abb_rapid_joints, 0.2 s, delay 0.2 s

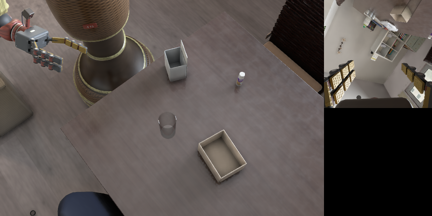R joints 30 15 33 110 94 87 -13, 577 7 403, 56 83 -3, -69 45 -56, 118. Torso joints 287. Camera 1170 235 1271, -41 2 -91, 13 99 -4
MoveAbsJ [29.8,15.0,33.3,109.8,93.6,86.9,-12.7], vmax, fine, tool0;
g_MoveTo 117.9;
Set_torso [286.6];

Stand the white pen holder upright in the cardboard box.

MoveAbsJ [27.2,18.9,35.2,104.0,86.1,90.9,-26.8], vmax, fine, tool0;
